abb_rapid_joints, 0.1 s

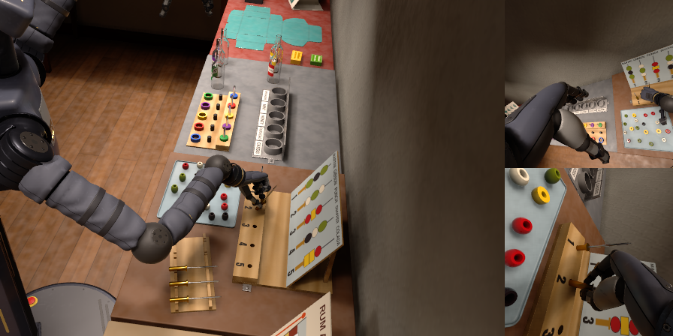R joints 51 27 -62 84 20 -56 3, 677 -139 925, 40 -39 -83, 73 69 2, 0, tips 15 36 124, 16 58 125, 7 45 63, -10 42 56, -22 41 51. L joints 139 21 -88 81 100 -98 60, 491 54 1453, 0 0 -100, -100 0 0, 96, tips 15 12 123, 21 -106 124, 4 -106 125, -13 -107 122, -28 -104 102. Torso joints 773. Base. Camera 195 -1145 1977, 31 71 -64, 94 -33 9
T_ROB_R: MoveAbsJ [50.9,27.3,-62.3,84.0,19.5,-56.5,2.9], vmax, fine, tool0;
T_ROB_R: g_MoveTo 0.3;
T_ROB_R: Set_thumb [15.2,36.5,123.9];
T_ROB_R: Set_index [16.1,58.3,125.1];
T_ROB_R: Set_middle [6.7,45.3,63.0];
T_ROB_R: Set_ring [-10.4,42.0,56.0];
T_ROB_R: Set_little [-21.9,41.4,51.3];
T_ROB_L: MoveAbsJ [138.7,21.2,-88.3,80.5,99.9,-97.6,60.2], vmax, fine, tool0;
T_ROB_L: g_MoveTo 96.0;
T_ROB_L: Set_thumb [15.0,12.0,123.1];
T_ROB_L: Set_index [21.1,-105.6,124.2];
T_ROB_L: Set_middle [4.0,-106.2,125.3];
T_ROB_L: Set_ring [-12.5,-106.9,121.5];
T_ROB_L: Set_little [-28.1,-104.4,102.2];
Set_torso [773.2];
Set_base [0.0,0.0,0.0];

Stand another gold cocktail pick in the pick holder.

T_ROB_R: MoveAbsJ [49.2,26.1,-64.4,85.9,8.5,-58.4,6.1], vmax, fine, tool0;
T_ROB_R: Set_thumb [16.1,46.8,121.0];
T_ROB_R: Set_index [17.8,47.7,121.8];
T_ROB_R: Set_middle [6.6,45.3,62.8];
T_ROB_R: Set_ring [-10.6,42.2,55.6];
T_ROB_R: Set_little [-21.1,40.5,51.9];
Set_base [-0.1,0.0,0.0];
